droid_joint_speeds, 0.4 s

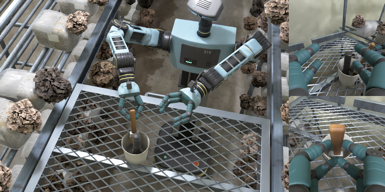R joints -42 139 62 75 -64 48 -84, 670 -206 1524, 77 34 -54, 41 -91 0, 14, tips 19 -15 131, 19 16 131, -19 6 128, -19 -5 128. L joints 146 3 -140 66 -10 8 -102, 678 -64 1596, 80 -59 -15, -59 -81 1, 62, tips 19 39 131, 19 -39 131, -19 -39 131, -19 39 131. Torso joints 908. Camera 1357 9 2560, -60 -15 -78, -24 97 0

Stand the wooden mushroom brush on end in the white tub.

[-0.04, -0.05, -0.09, 0.15, -0.08, -0.13, 0.07, 1.00, 0.000, 0.000, 0.000, 0.000, 0.000, 0.000, 0.000, 0.000, 0.000, 0.000, 0.000, 0.000, 0.00, 0.00, 0.00, 0.01, 0.00, 0.00, 0.00, 0.45, 0.000, 0.000, 0.000, 0.000, 0.000, 0.000, 0.000, 0.000, 0.000, 0.000, 0.000, 0.000, 0.000]
